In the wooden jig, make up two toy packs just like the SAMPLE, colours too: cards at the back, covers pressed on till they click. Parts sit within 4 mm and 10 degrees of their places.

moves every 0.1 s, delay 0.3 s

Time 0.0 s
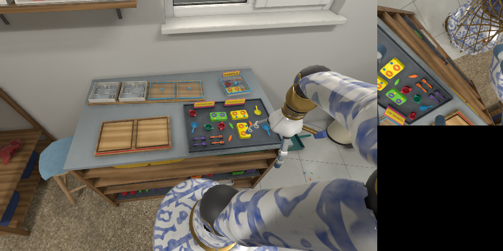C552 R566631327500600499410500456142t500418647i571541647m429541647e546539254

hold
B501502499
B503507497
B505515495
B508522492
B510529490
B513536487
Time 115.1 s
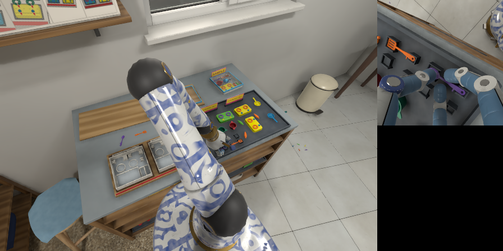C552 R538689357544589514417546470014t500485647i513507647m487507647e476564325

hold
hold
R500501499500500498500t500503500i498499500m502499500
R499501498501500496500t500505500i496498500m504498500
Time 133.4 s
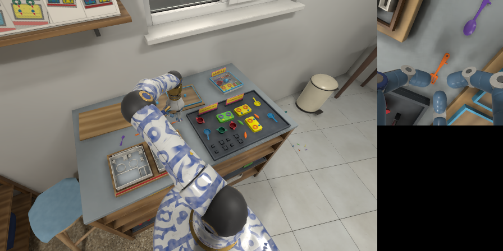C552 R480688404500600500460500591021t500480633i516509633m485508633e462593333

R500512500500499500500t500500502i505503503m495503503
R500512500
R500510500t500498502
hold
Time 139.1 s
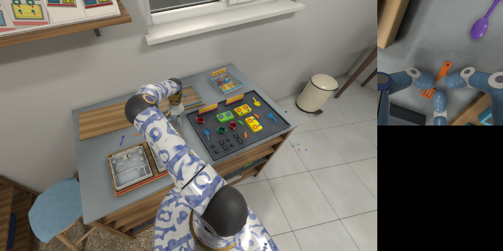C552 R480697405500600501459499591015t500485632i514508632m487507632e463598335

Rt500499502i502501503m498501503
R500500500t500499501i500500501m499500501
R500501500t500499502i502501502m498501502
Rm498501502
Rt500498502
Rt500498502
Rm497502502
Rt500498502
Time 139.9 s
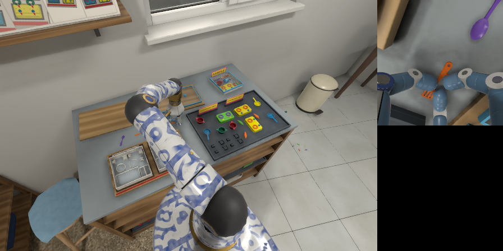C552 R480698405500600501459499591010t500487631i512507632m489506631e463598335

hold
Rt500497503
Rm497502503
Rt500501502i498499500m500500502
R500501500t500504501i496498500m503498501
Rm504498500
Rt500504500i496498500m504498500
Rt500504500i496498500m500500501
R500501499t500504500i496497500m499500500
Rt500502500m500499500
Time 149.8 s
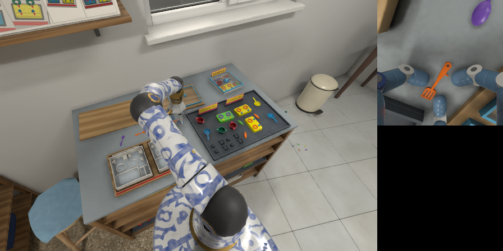C552 R481698408500600500459500591028t500478632i519511633m481511632e465599338

Rt500503500i496498500m503498500
Rt500503500i496498500m503498500
Rt500504501i496498501m503498501
Rt500504501i496498501m503498501
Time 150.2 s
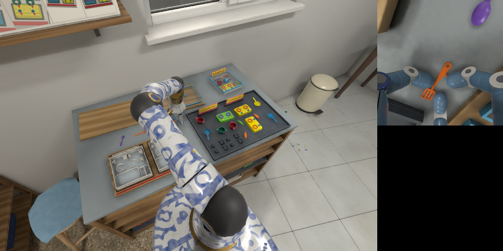C552 R481698408499600500459500591019t500482632i515508632m485509632e466599338

Rt500504500i496498500m504498500
Rt500499500i495497500m504497500
R500502500m504497500
Ri495496500m504497501
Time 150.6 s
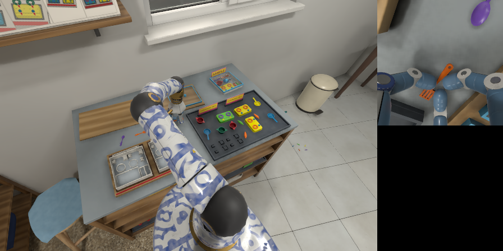C552 R481698408499600500459500591010t500486633i510506633m488507633e466599338

Ri496497500m504497500
R501501499t500501500i499499499m501500499
R501501499t500503498i497497496m503499497
Rt500504498i496497496m504498496
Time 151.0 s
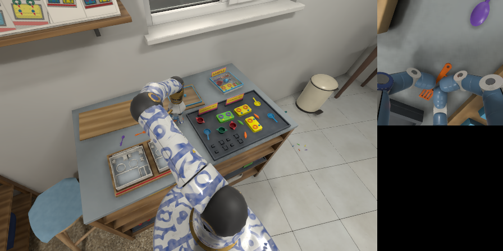C552 R481698408499600500459500591005t500485633i506505633m492504633e466599338

Rt500504498i495496496
Rm504497497
R500501500
hold
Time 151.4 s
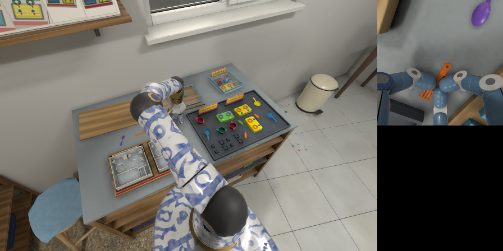C552 R481698408499600500459500591004t500485632i506504633m493504632e466599338

hold
hold
R500501499
R501501499
R501501498
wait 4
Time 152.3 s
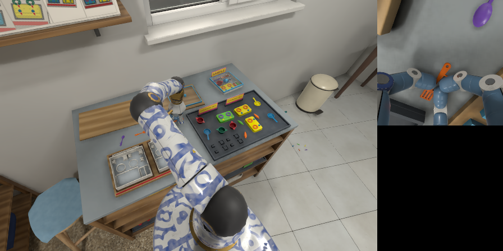C552 R482698408499600500459500591004t500486632i506505633m493505632e466599337

R500499499
R500497499
R500494500
R500492500
R500491500
R500492500
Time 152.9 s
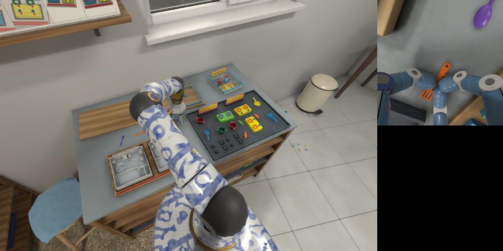C552 R482697407499600500459500591004t500485633i506504633m493504632e465598337

R500495500
hold
hold
hold
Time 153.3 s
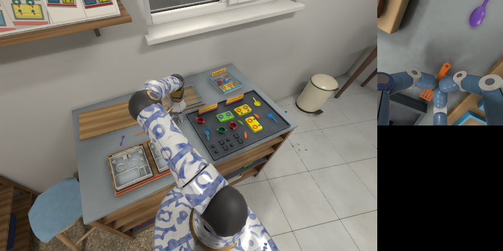C552 R482694407499600500459500591004t500485633i506504633m493504632e466596336

R500488500
R500476498501500500500
R499467487505499503500e493468480
R496465474509499507500e491453467
R493476457513499511500e496443458
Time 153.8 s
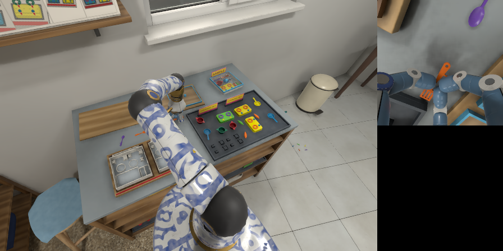C552 R482692407499600500459500591004t500485633i506504633m493504632e466594336

R492489444516499512500e506440456
R492497441516499512500e515447462
R494501446513499510500e516461472
R496507458509500507500
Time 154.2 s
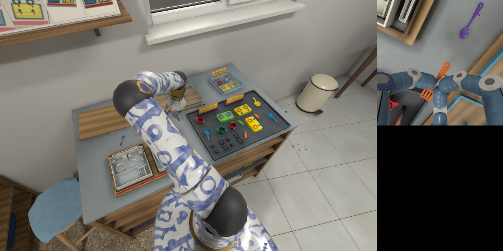C552 R480679397489599513458483589004t500485633i506504633m493504632e463575323

R497510471506500504500
R499507485503500502500
R500502495
hold
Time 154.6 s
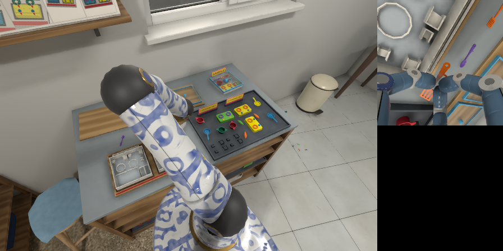C552 R477679375475591533462460583004t500485633i506504632m493504632e468558311

hold
R498506498
R497512496500501501500
R498513497
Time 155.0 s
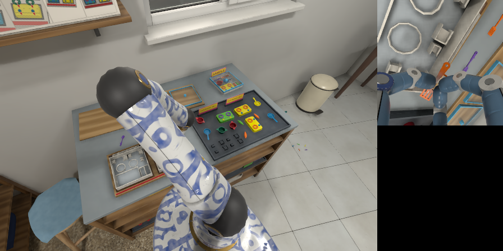C552 R476681371473590535463457582004t500485633i506504632m493504632e467559309

R499510498
R500507499
R500506500
R500505500
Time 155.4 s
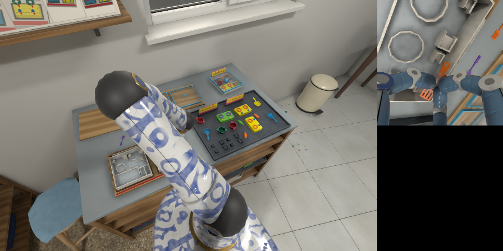C552 R476685370473590535464457582004t500485633i506504632m493504632e465562311

R500503500
R500501500
hold
hold
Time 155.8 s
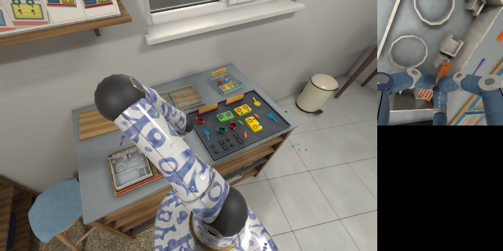C552 R476688370473590535464457582004t500485633i506504632m493504632e463565312

R501501500
R502501501500501500500
R502501501
R502501501t500503498i497498497m503498498
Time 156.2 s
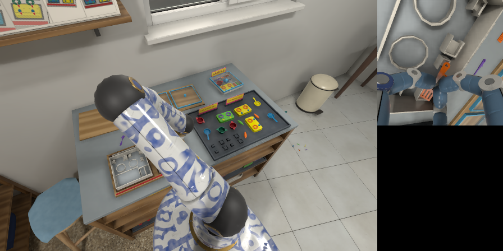C552 R475688370473590535464457582004t500485633i506504632m493504632e463565312

Rt500501499i499499499m501499499
Rt500499500i501500500m499500500
Rt500498500i501501500m498501500
Rt500498500i501501500m498501500
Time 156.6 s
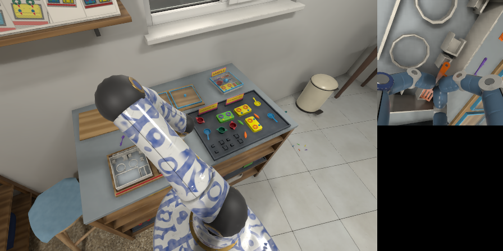C552 R476688370473589536464456583004t500485633i506504632m494504632e462566313

Rt500497500i502502500m497502501
Rt500496500i505503500m493504501
Rt500499500i506504500m491505502
Rt500501500i505503500m491505502
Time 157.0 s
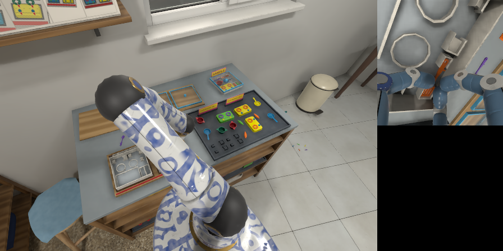C552 R476688370473590536464456583006t500483633i508504633m493504631e462566313

Rm493504502
hold
R500500501t500501499i501500500m495503502
hold
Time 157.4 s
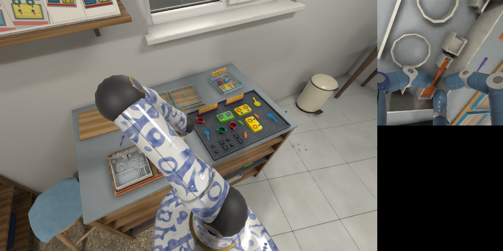C552 R476688370473590536464456583017t500481633i513508633m487507631e462566313

R500500500t500501500m497503503
hold
R501499500
R501497499m499502502
R501495498
R501493498m500501501
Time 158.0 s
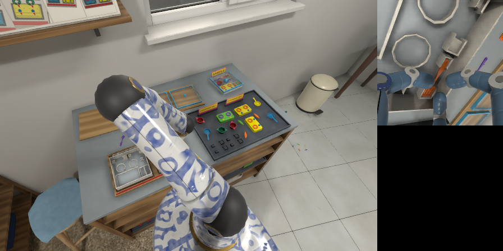C552 R476688370473590536464456583019t500483633i515508633m483509632e462565313

R502491498m502499500
R502489497m503498499
R501487498
R500487499m501499499
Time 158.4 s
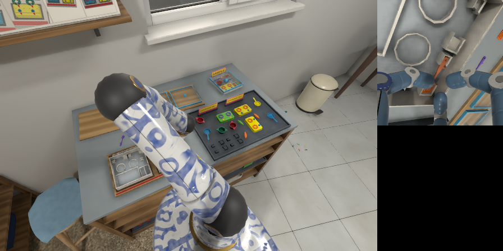C552 R477686369473590536464456583020t500483633i515508633m483511634e464563312

R500492499
hold
hold
hold
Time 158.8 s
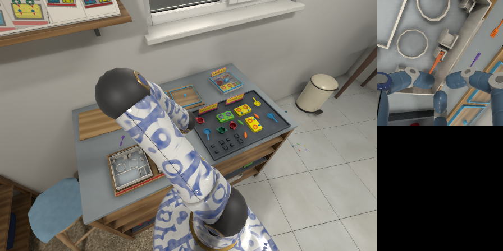C552 R477681368473589536465456583018t500483633i515508633m485509633e467558309

R493498510497500498500t500494500i505503500m495502500
R484496521494499496500t500492500i506504500m494503500
R476496531490499493500t500494500e497507507
R471498538487499490500e480525510
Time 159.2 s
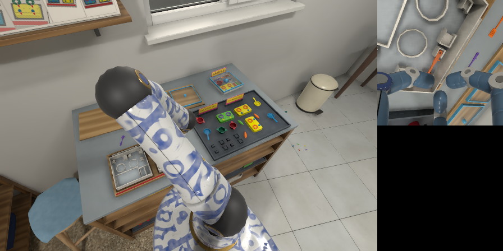C552 R477680368473590535464457583018t500483633i515509633m485509633e467558308

R468501543484499487500e467545515
R470505542483499486500i501500500e469557523
R476515535486499488500
R483525525490499492500
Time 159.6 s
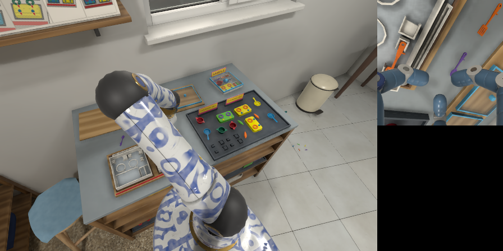C552 R466679383483597520459475588032t500476633i520512633m479512633e465562311

R490528513495500496500
R496526505
R498515501500500501500
R500505500
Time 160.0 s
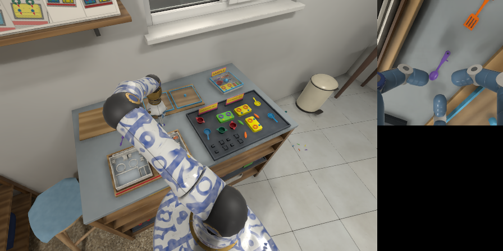C552 R457687395500600500455500589032t500476633i521512633m479512633e456585322

hold
hold
hold
hold
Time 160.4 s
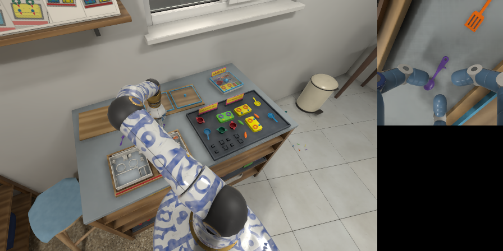C552 R457692396500600499456501590032t500476633i521512633m479512633e456591325

R500504499501501500500
R501509499
R501510499
R500509499
R500507500
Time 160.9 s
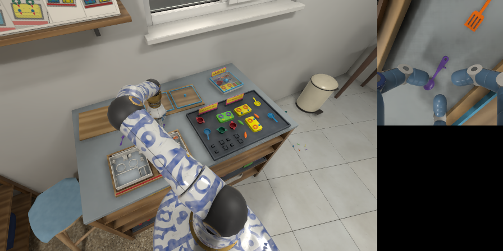C552 R457693396500600500456500590032t500476633i521512633m479512633e456591325

R500505500
hold
hold
hold
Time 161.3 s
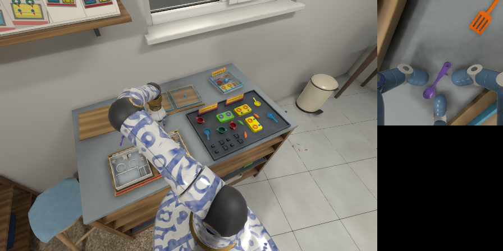C552 R457697396500600500456500590032t500476633i521512633m479512633e456593326

hold
R500501500m499501500
hold
Rm499501500
hold
R500501500
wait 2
Rt500505500i496497500m504498500
hold
Ri496498500
Rt500503500i496498500m504498500
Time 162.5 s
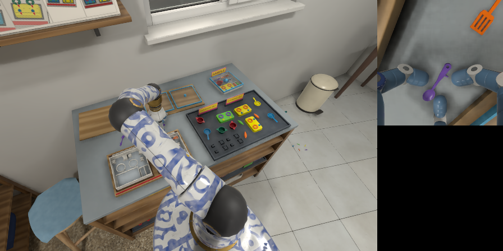C552 R457698396500600500456500590032t500476633i521512633m479512632e455593326

Rt500503500i496498500
Rt500503500i496498500m504498500
R500501500t500503500i496498500m504498500
Rt500503500i496498500
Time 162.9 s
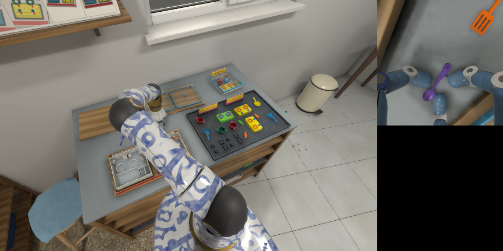C552 R457698396500600500456500590022t500481632i516509632m483510632e455593326

Rt500504500i496498500m503498500
Ri496498501m503498501
Rt500499500i496497500m503497500
Ri496497500m504497500
